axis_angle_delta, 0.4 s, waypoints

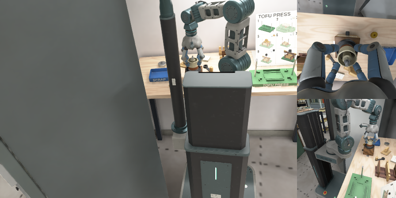R 375 150 139, 0 0 -100, 60 80 0, 67, tips 0 -43 158, 43 0 158, 0 43 158, -42 0 157. Base. Camera -867 -30 891, 73 29 -62, 24 -96 -17

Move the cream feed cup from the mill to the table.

position: 0.0 0.1 -0.4; rotation: 0.90 -0.35 0.26 0.2; gripper: 6.0; thumb: 0.0 0.5 0.0; index: -0.6 0.0 0.0; middle: 0.0 -0.5 0.0; ring: 0.5 0.0 0.0
base: 0.0 0.0 0.0
